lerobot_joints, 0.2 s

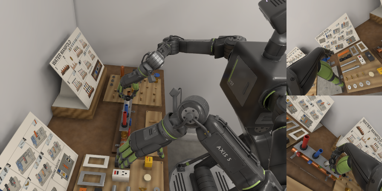R joints 73 33 -71 105 42 -87 66, 545 -108 994, 2 0 -100, 100 -3 2, 20, tips 15 28 124, 24 63 125, 6 64 125, -10 42 56, -22 42 51. L joints 74 59 -50 107 64 -90 39, 519 299 1113, 0 0 -100, -100 0 0, 96, tips 15 12 123, 21 -106 124, 4 -106 125, -13 -107 122, -28 -104 102. Torso joints 450. Base. Camera 584 650 1635, -11 -76 -64, -99 8 8
{"right_j1.pos": 72.6, "right_j2.pos": 33.4, "right_j3.pos": -71.4, "right_j4.pos": 104.5, "right_j5.pos": 42.2, "right_j6.pos": -87.1, "right_j7.pos": 66.4, "right_grip.pos": 21, "right_thumb_x.pos": 14.6, "right_thumb_y.pos": 28.3, "right_thumb_z.pos": 123.9, "right_index_x.pos": 23.9, "right_index_y.pos": 63.1, "right_index_z.pos": 124.9, "right_middle_x.pos": 6.1, "right_middle_y.pos": 64.1, "right_middle_z.pos": 125.0, "right_ring_x.pos": -9.9, "right_ring_y.pos": 42.4, "right_ring_z.pos": 56.2, "right_little_x.pos": -21.7, "right_little_y.pos": 41.8, "right_little_z.pos": 51.1, "left_j1.pos": 74.3, "left_j2.pos": 58.7, "left_j3.pos": -49.6, "left_j4.pos": 106.8, "left_j5.pos": 64.4, "left_j6.pos": -90.0, "left_j7.pos": 38.7, "left_grip.pos": 100, "left_thumb_x.pos": 15.0, "left_thumb_y.pos": 12.0, "left_thumb_z.pos": 123.1, "left_index_x.pos": 21.1, "left_index_y.pos": -105.6, "left_index_z.pos": 124.2, "left_middle_x.pos": 4.0, "left_middle_y.pos": -106.2, "left_middle_z.pos": 125.3, "left_ring_x.pos": -12.6, "left_ring_y.pos": -106.9, "left_ring_z.pos": 121.5, "left_little_x.pos": -28.1, "left_little_y.pos": -104.4, "left_little_z.pos": 102.2, "t1.pos": 449.6, "forward.pos": 0.0, "left.pos": 0.0, "turn_left.pos": 0.0}

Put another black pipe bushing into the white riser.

{"right_j1.pos": 72.3, "right_j2.pos": 33.4, "right_j3.pos": -71.5, "right_j4.pos": 104.5, "right_j5.pos": 41.9, "right_j6.pos": -86.8, "right_j7.pos": 66.4, "right_grip.pos": 6, "right_thumb_x.pos": 16.4, "right_thumb_y.pos": 41.3, "right_thumb_z.pos": 120.9, "right_index_x.pos": 22.7, "right_index_y.pos": 56.7, "right_index_z.pos": 123.3, "right_middle_x.pos": 5.9, "right_middle_y.pos": 57.0, "right_middle_z.pos": 122.5, "right_ring_x.pos": -10.0, "right_ring_y.pos": 41.8, "right_ring_z.pos": 56.4, "right_little_x.pos": -21.0, "right_little_y.pos": 41.0, "right_little_z.pos": 51.8, "left_j1.pos": 74.3, "left_j2.pos": 58.7, "left_j3.pos": -49.6, "left_j4.pos": 106.8, "left_j5.pos": 64.4, "left_j6.pos": -90.0, "left_j7.pos": 38.7, "left_grip.pos": 100, "left_thumb_x.pos": 15.0, "left_thumb_y.pos": 11.9, "left_thumb_z.pos": 123.1, "left_index_x.pos": 21.1, "left_index_y.pos": -105.6, "left_index_z.pos": 124.2, "left_middle_x.pos": 4.0, "left_middle_y.pos": -106.2, "left_middle_z.pos": 125.3, "left_ring_x.pos": -12.6, "left_ring_y.pos": -106.9, "left_ring_z.pos": 121.5, "left_little_x.pos": -28.1, "left_little_y.pos": -104.4, "left_little_z.pos": 102.2, "t1.pos": 449.6, "forward.pos": 0.0, "left.pos": 0.0, "turn_left.pos": 0.0}
